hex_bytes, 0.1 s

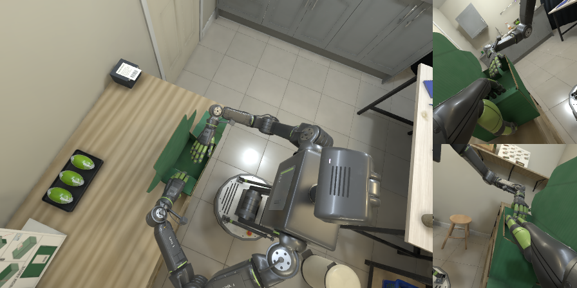R 46 1006 286, 7 84 -55, -54 -43 -73, 29, tips 51 104 75, 27 143 97, 4 153 102, -18 144 98, -40 123 85. L -78 989 116, 14 96 26, -38 29 -88, 75, tips 15 -7 125, 21 -95 126, 4 -98 125, -12 -94 121, -27 -94 107. Base. Camera 1885, 8 94 32, 100 -9 0

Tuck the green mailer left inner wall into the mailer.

800800800800800800B5580080080080080080080080080080080080080080080080080F80E7A98057FC4C08007F28008008107FB800800800800800800800800800800800800
